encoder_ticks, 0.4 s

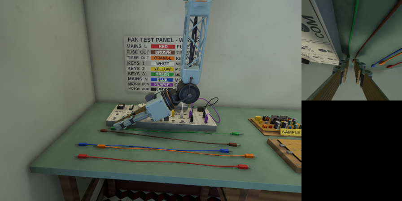R joints 70 67 110 108 59 3, 554 -645 40, 87 1 -50, -1 100 0, 20. Torso joints 241. Base. Camera 361 2 416, 7 -93 -36, -100 -8 1
2849,2815,3294,3272,2719,2087,20,241,0,0,2048

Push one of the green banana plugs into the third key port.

2828,2822,3289,3298,2719,2083,20,241,0,0,2048
